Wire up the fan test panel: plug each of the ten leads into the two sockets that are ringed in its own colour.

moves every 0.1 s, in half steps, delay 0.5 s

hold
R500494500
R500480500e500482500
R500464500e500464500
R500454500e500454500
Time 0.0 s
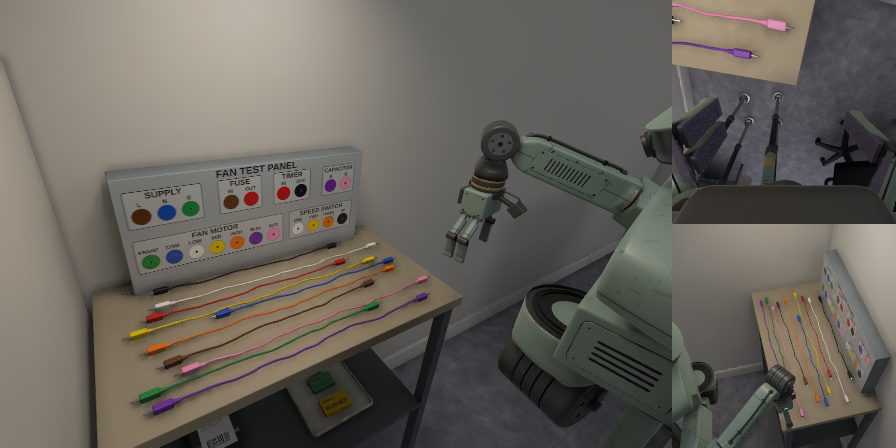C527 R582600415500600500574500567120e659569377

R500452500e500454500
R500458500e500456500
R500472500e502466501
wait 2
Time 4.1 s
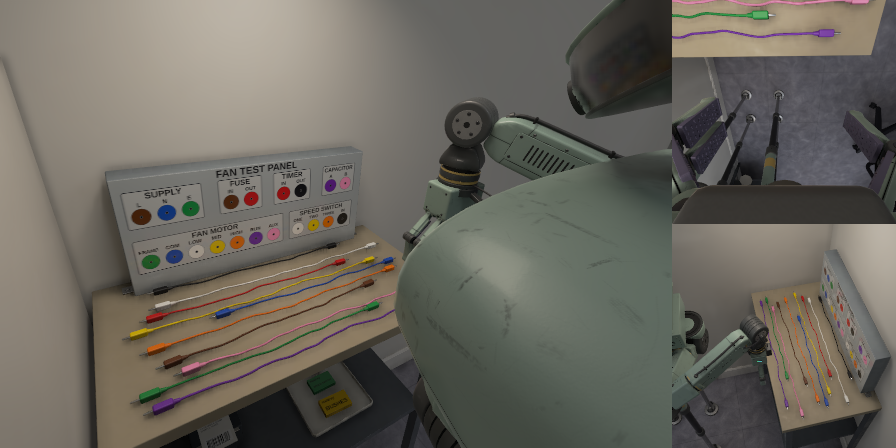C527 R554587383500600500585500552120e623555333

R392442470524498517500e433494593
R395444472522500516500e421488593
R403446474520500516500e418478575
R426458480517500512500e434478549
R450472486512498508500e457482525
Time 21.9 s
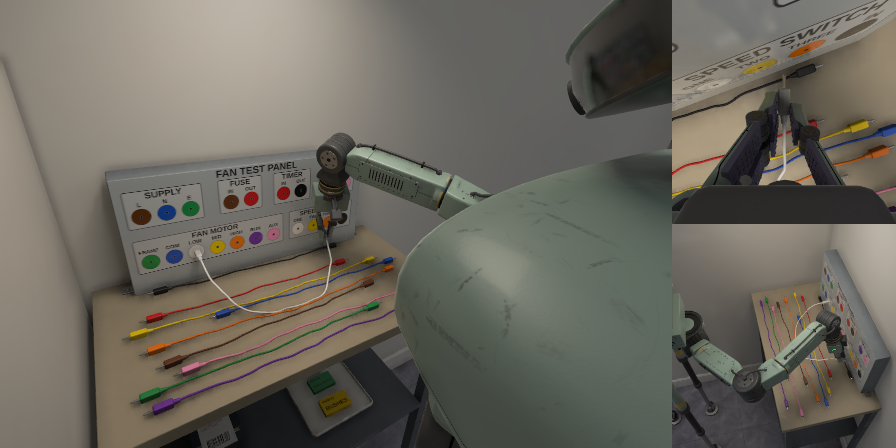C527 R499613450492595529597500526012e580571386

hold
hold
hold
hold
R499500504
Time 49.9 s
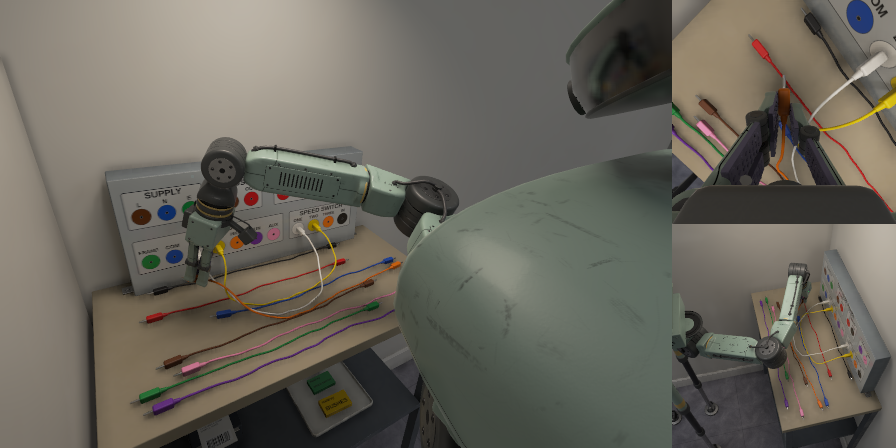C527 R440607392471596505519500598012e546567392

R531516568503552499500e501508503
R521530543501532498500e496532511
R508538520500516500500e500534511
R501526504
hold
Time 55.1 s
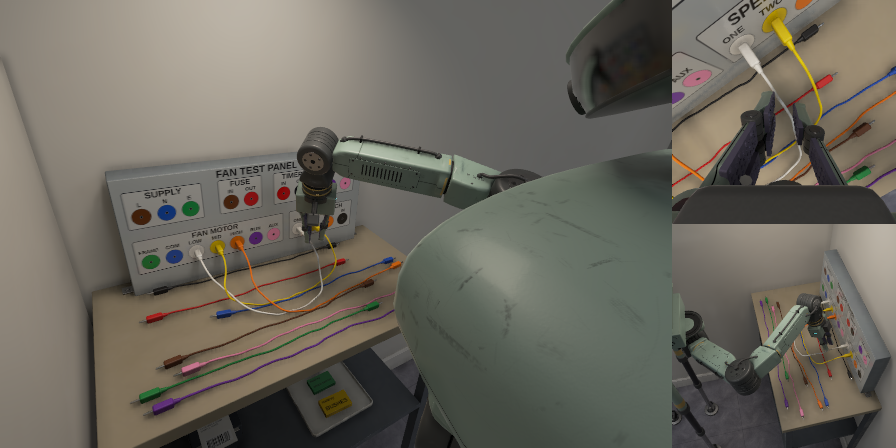C527 R498606434501593538600503491019e582558381

R595540514505540498500e528510480
R564540510503528497500
R532528505503514499500
R510514501501504498500
R502504501
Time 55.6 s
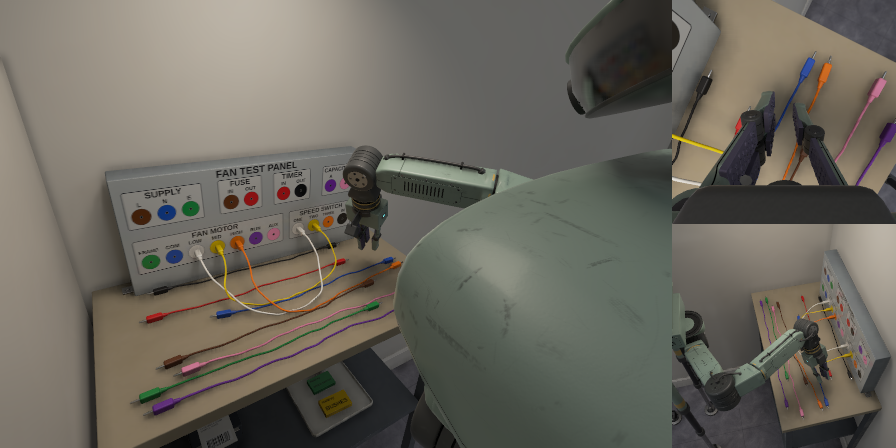C527 R533614439520590538583504445019e598559371

hold
hold
R500512500
R502526501
R502530501
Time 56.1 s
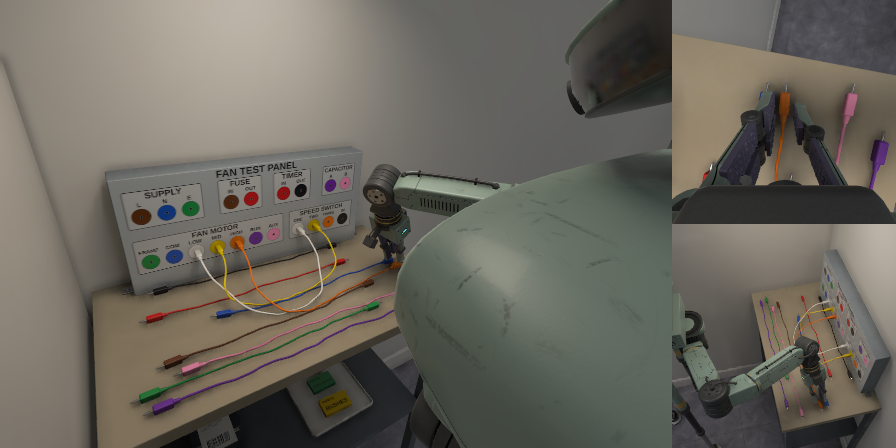C527 R548622442530589535569505428019e603562368

R500524500
R500516500
R500508500
hold
hold
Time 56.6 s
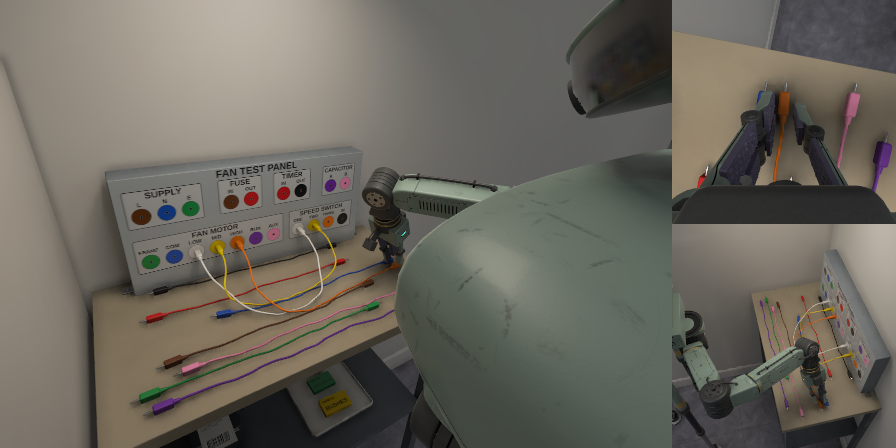C527 R548625442530589535569505428019e603564368

R500500500500500500481
hold
hold
hold
hold
hold
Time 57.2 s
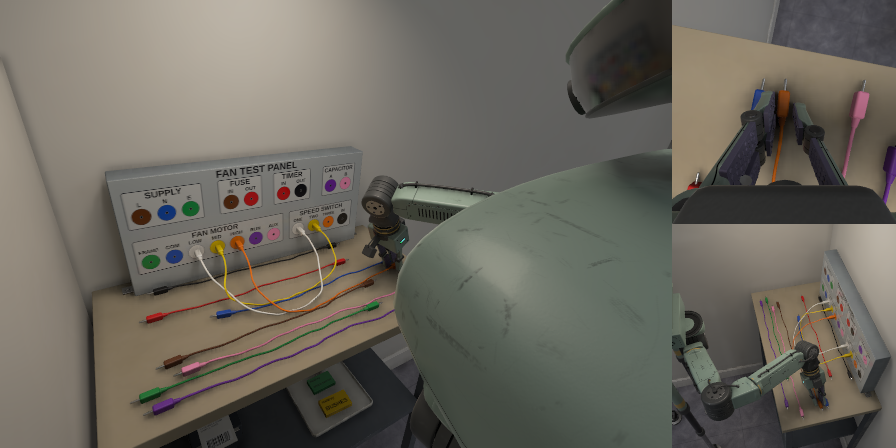C527 R548628442530589535569505428019e603566369

hold
hold
R496480501500496500500e498482495
R488460504500488500500
R470450513500468500500
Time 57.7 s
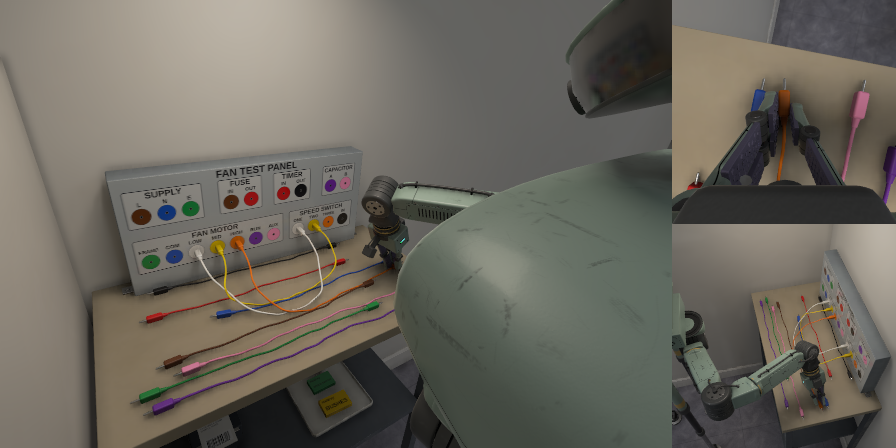C527 R548628442530589535569505428012e603566369

R455458520499450497500
R445468523499442497500e497498503
R441472524501440498500e497500503
R441472522501440498500e496504505
R439472523501438498500e495510509
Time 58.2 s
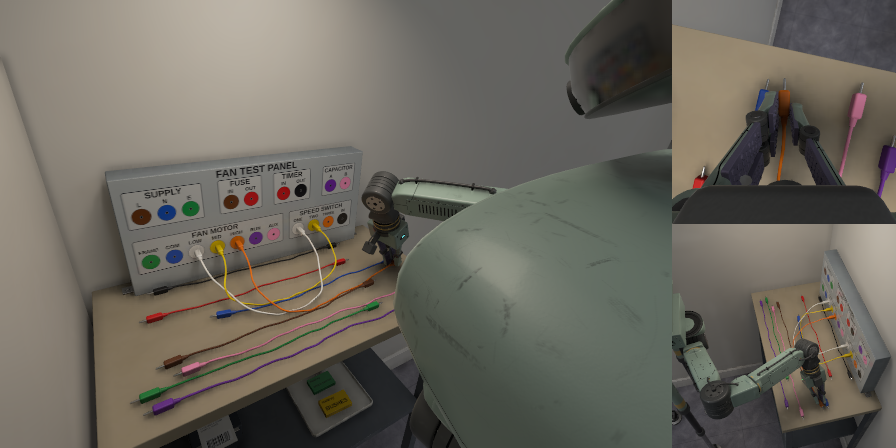C527 R547626442529589535571505430012e603563368

R441472524501438498500e493514513
R441472524501438498500e490518516
R443472522501440498500e485516518
R441474522501440498500e483516519
R444480521503442499500e479520522
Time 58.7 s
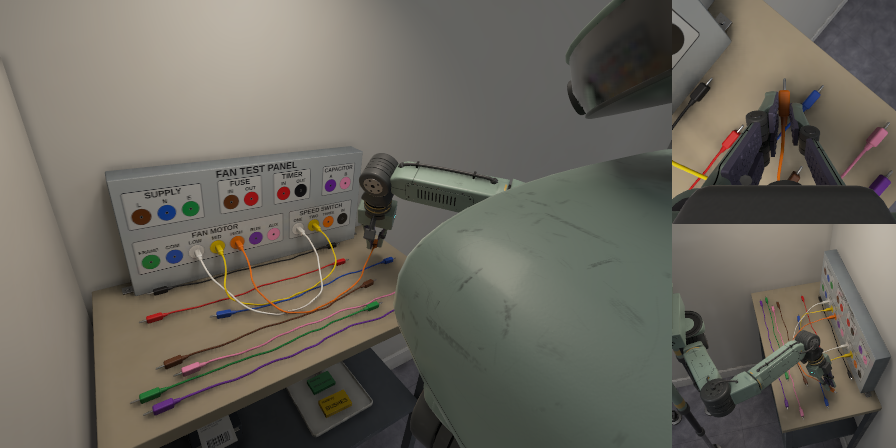C527 R533615448510589545597502475012e601563369

R449492518503450499500e477522524
R466510513502466501500e483522519
R483526507500484500500
R495522502
R498508499
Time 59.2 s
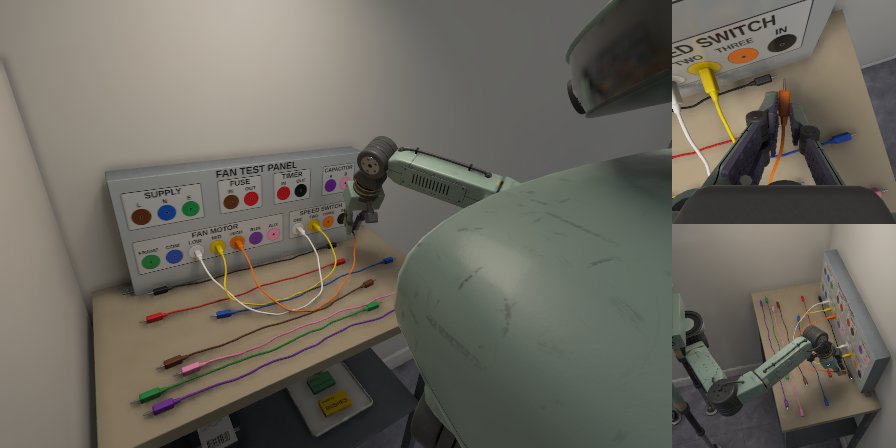C527 R519608454488589544597501525012e598566374

hold
hold
hold
hold
R499500502
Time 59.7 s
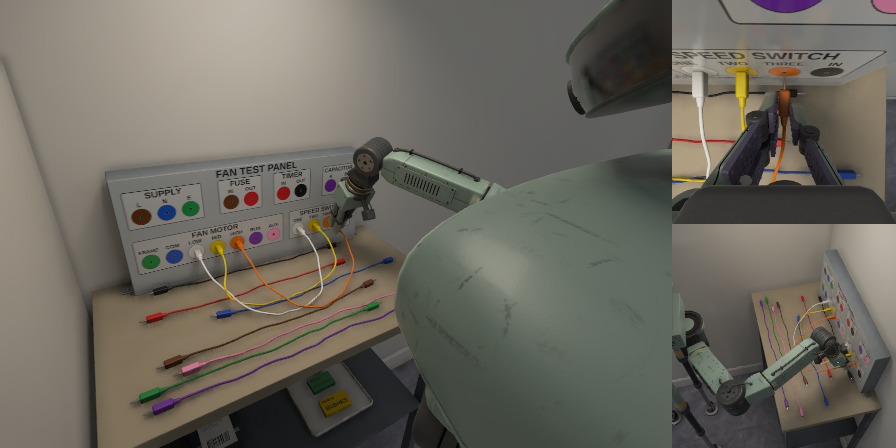C527 R509610457475589539584500554012e594571378

R498500506
R497500509
R495500509498502499500
R495500509
R493500508
R495500509502500501500
R495500509
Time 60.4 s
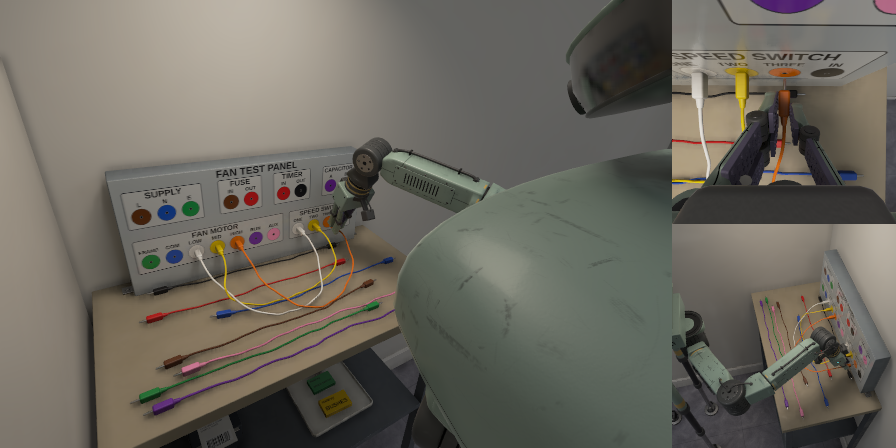C527 R509610457475589539584500554012e594571378

R494500511504500501500
R493502514506500502500
R493502513507500505500
R493502514507500505500
R490502516507500505500
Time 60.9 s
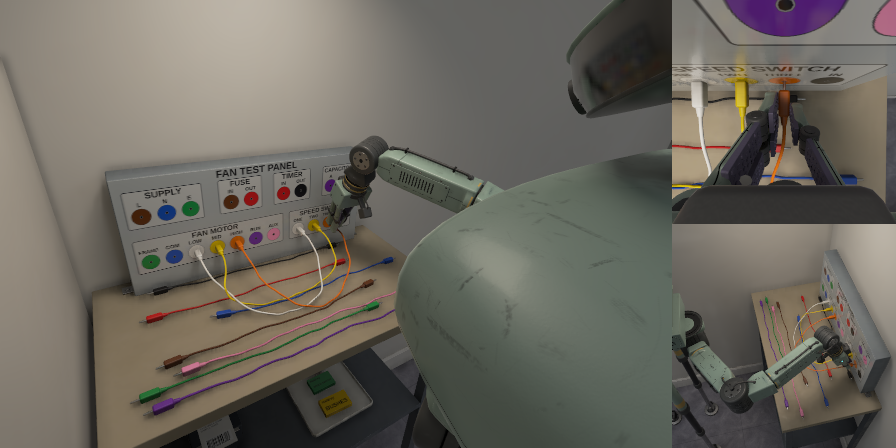C527 R508610459476589538585500553012e592571380

R489504519507500505500
R489504519
hold
R493504513
R495502507500502500500
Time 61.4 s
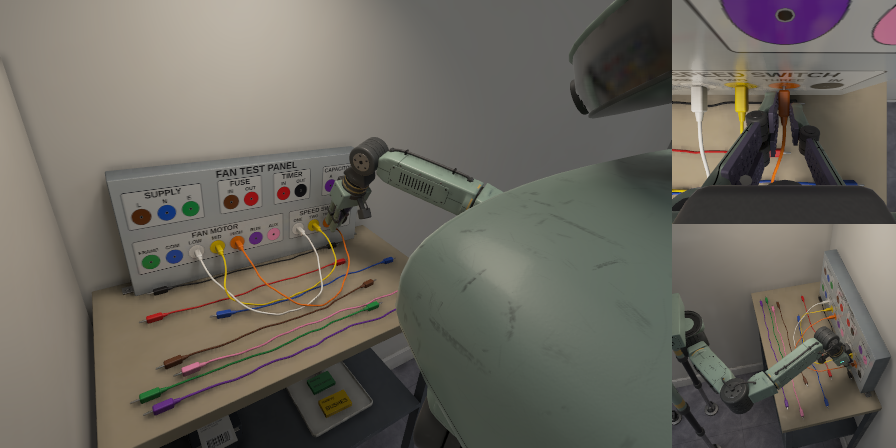C527 R507610460475588540585500553012e592573380

R499500504499502497500
R501500498497500497500e493486502
R501500498497500497500
hold
hold
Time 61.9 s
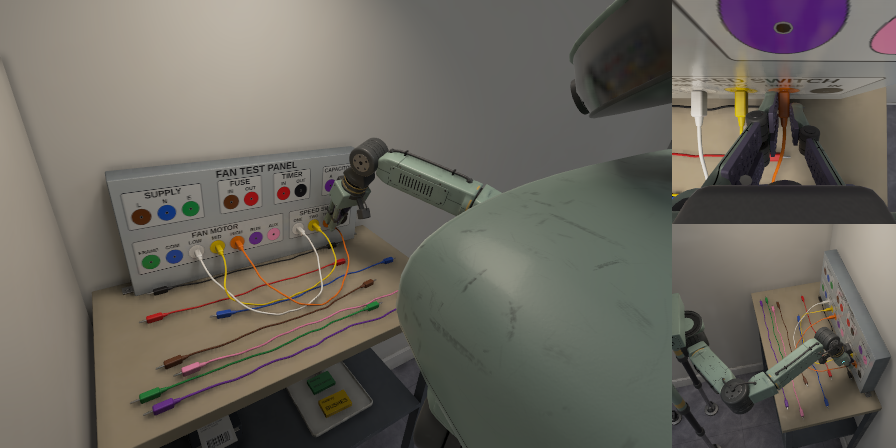C527 R507610461474587541584500554012e591573380

R501500498498500499510
hold
hold
hold
R501498498
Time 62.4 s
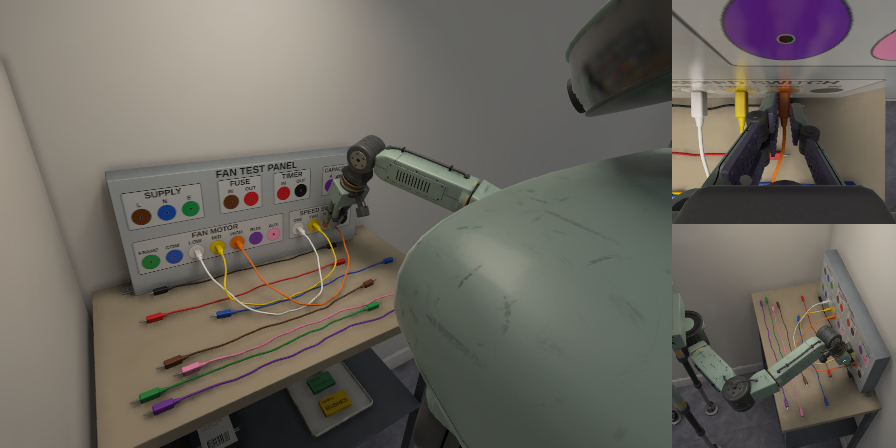C527 R507610461476589539585499553012e590571381

R500482494500498500500
R498464487500494500540
R489466460497482497540
R474482429494472494540e507488492
R445494415493462491540e489486502
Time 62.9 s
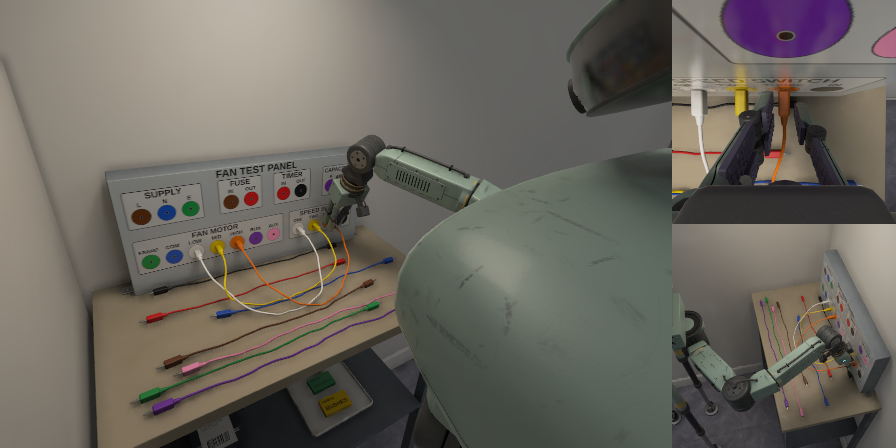C527 R507610461476589539585500553022e590571381

R416498413491454488540e462490518
R396500415489450488540e438492531
R393500420492450487533e427490534
R391500424494450487500e416490534
R390500427495452485500e404490532
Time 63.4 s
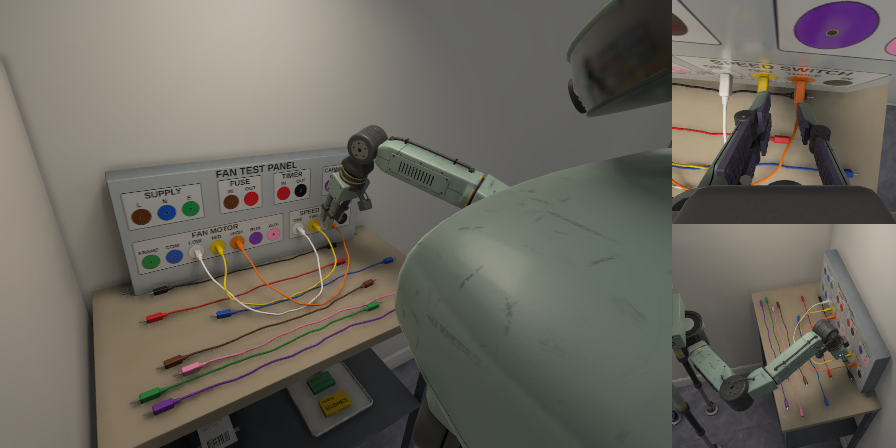C527 R504604453474590534578499562032e591568379

R390500427495452485500e397490527
R392500428496452486500e393490522
R389500429499450485500e387492515
R389502429501450485500e381492507
R391506430503452486500e382496499
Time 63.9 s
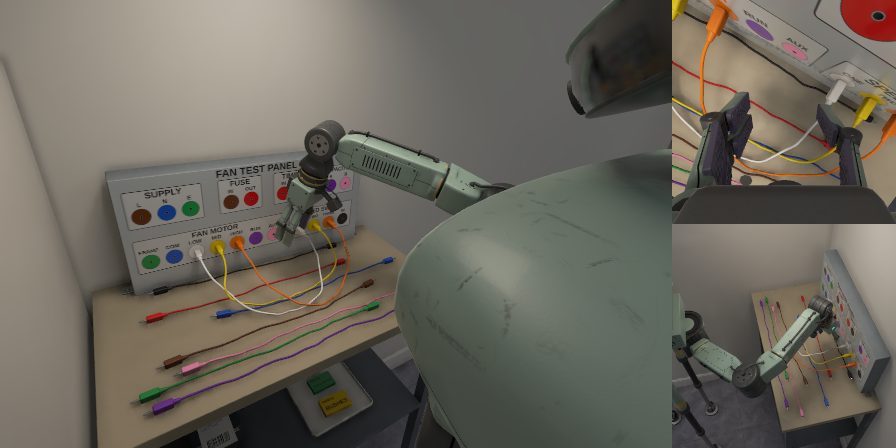C527 R479604431474595516544497590076e576566386

R392512432505454487500e378500491
R392520434505452487500e379504483
R395534437507452487500e381512477
R409558451508454490500e400522477
R427580468508460490500
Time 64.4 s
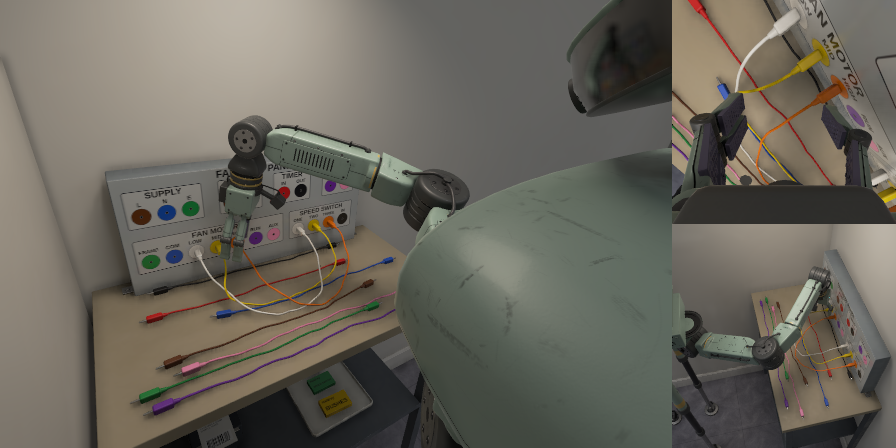C527 R449604412483599504500496600082e546563391

R457578485505474493500
R481560493503488499500
R497532501
hold
hold
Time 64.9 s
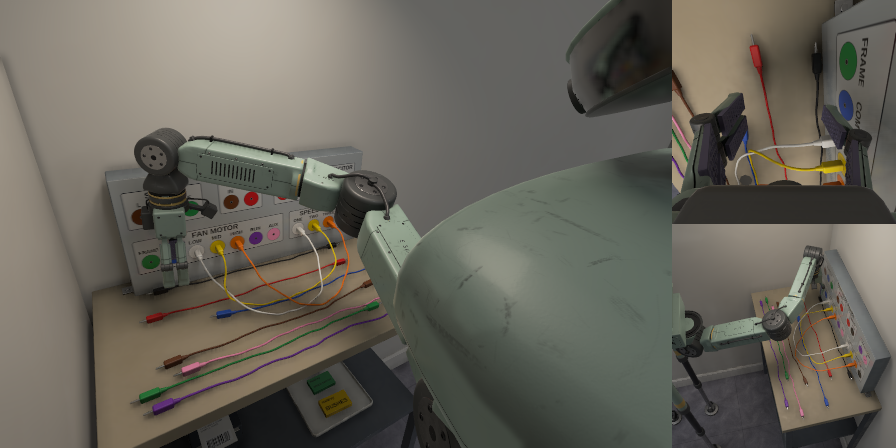C527 R422612396494600504457494590082e515565387

R502500501500500500500
R499500502
R495508507
R492518512
R495522509
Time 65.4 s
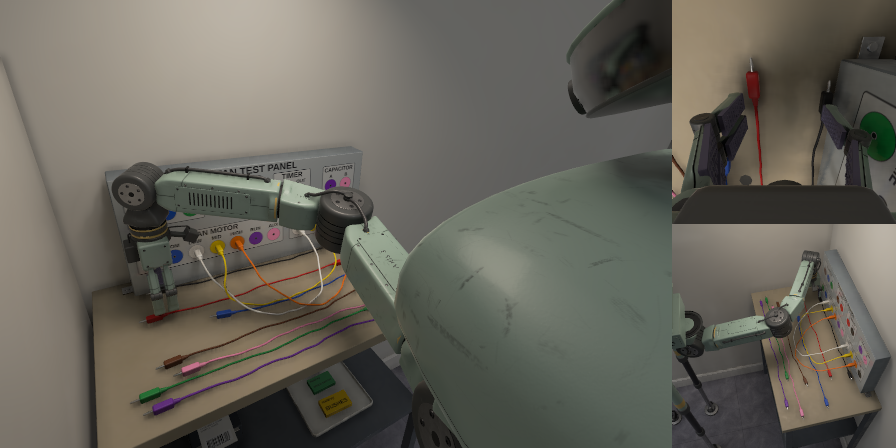C527 R416625394497600505446494584082e508572386

R497522503
R499516502
R499514502
R501514498e504498501
R505512491e509496503
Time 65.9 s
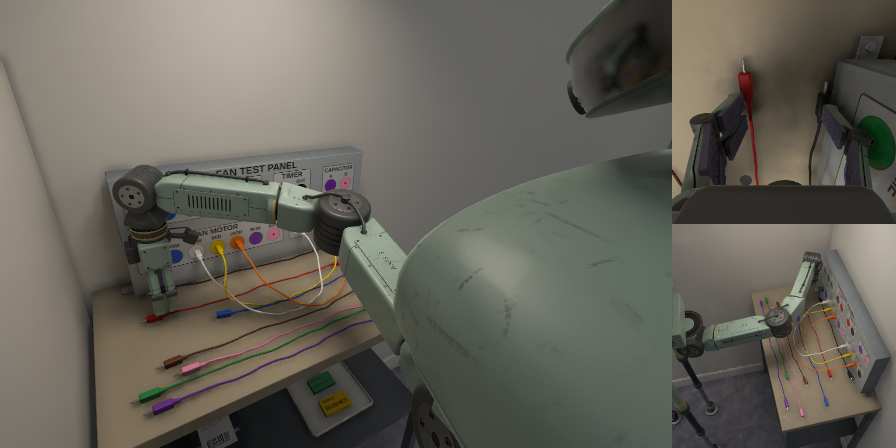C527 R415627396497600505446494584082e507573386

R510512484e517496506
R514510477
R518506472
R519502471
R515500476
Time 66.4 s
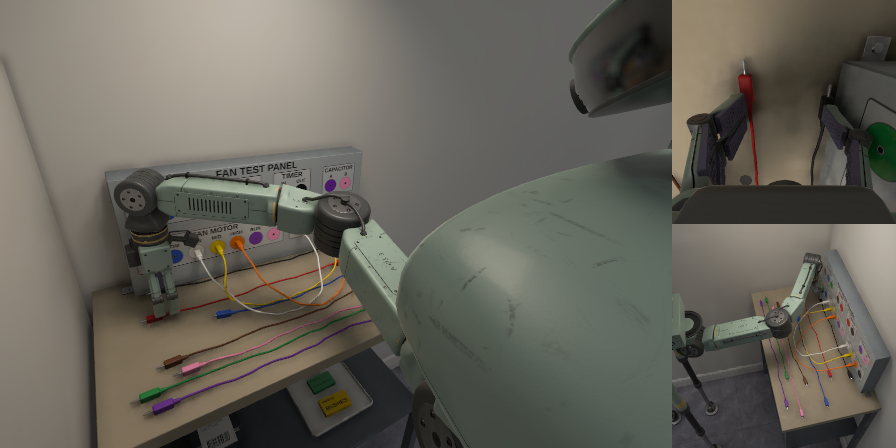C527 R416628395497600504446495584083e507574386

R512498483500500500460
R505486491500500500460
R501474498497500501500
R496472511493504508500
R494476523490510518500e528500510
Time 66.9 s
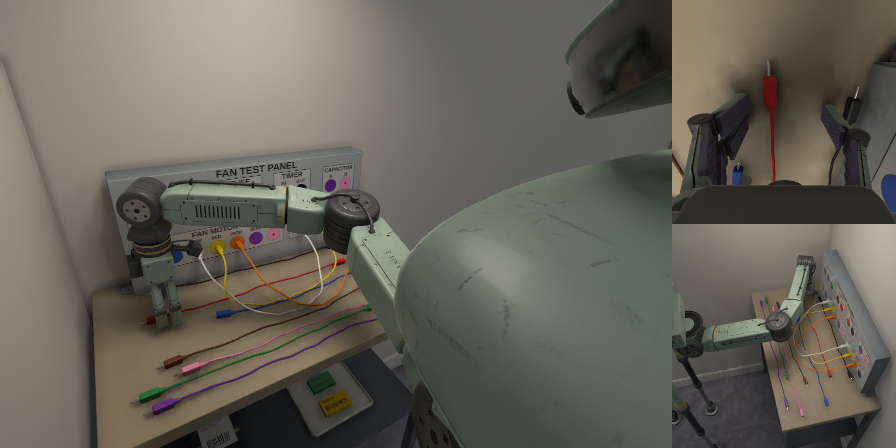C527 R419630389497600505446494584081e512573388

R491484531488512521500
R489488532486510523500
R488490534485512524500
R490492535487512525500
R491492533489510524500
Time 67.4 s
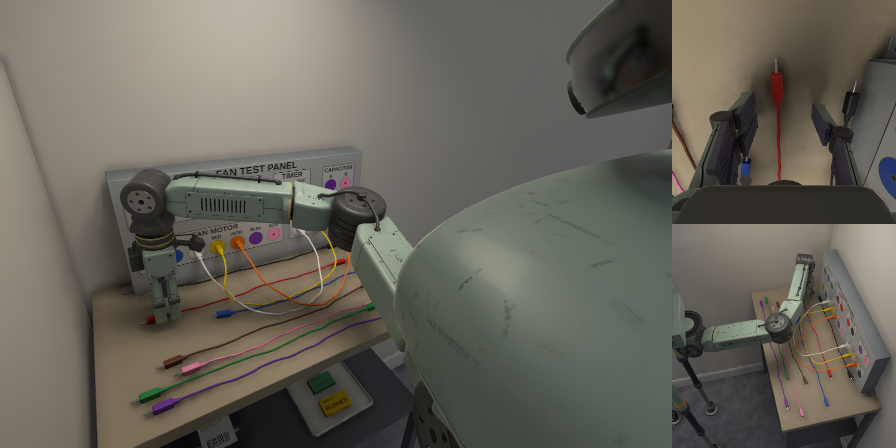C527 R420625388492600503448494585056e514572388

R489492530493510521500
R493494519495508513500
hold
R500500500499500502500
hold
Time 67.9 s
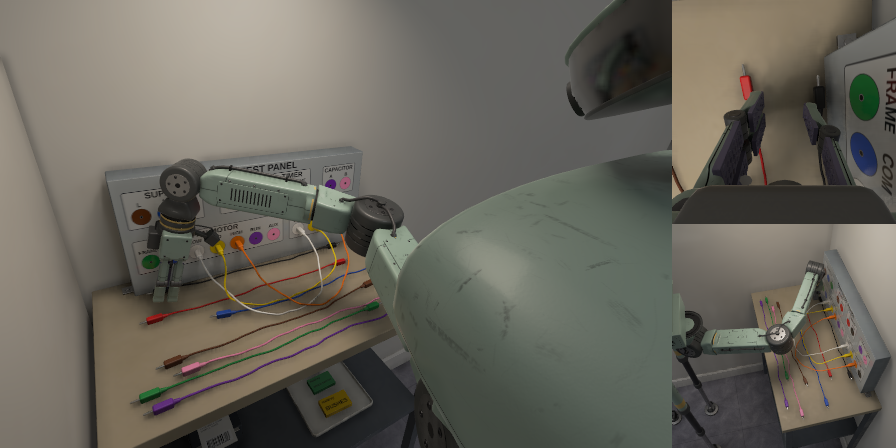C527 R418622396473596493458495591042e523577392

R500500500500500500517
R504484501e503484499
R508466503e507478498
R515442505e505470498
R516428508e506466496
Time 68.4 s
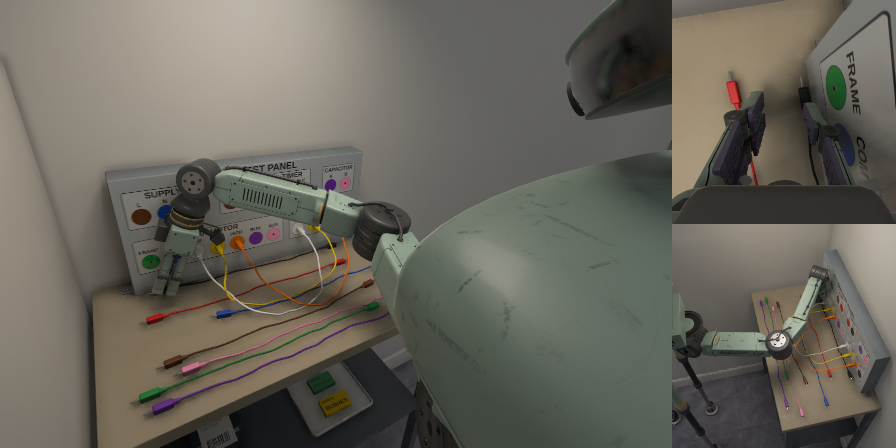C527 R417621400463593491463494593042e527581393

R516436508e506468496
R511450504e504474495
R506476502
R502492501
hold
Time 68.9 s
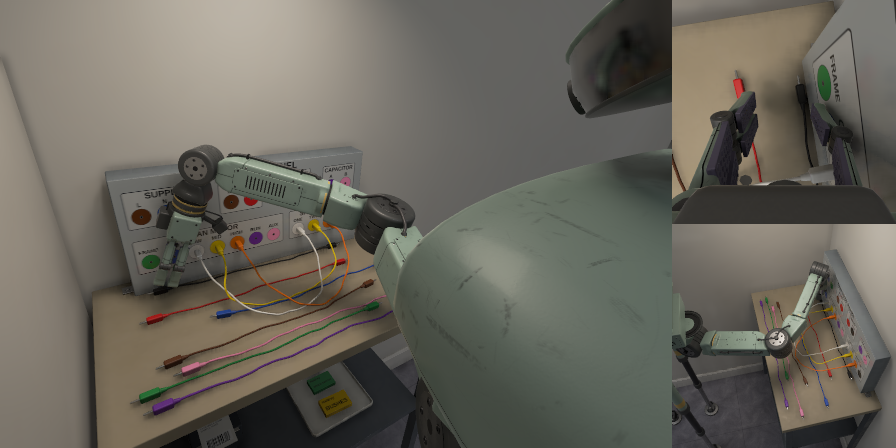C527 R419612401463593491463494593059e528577393

hold
hold
hold
hold
hold
R481594476520482462523
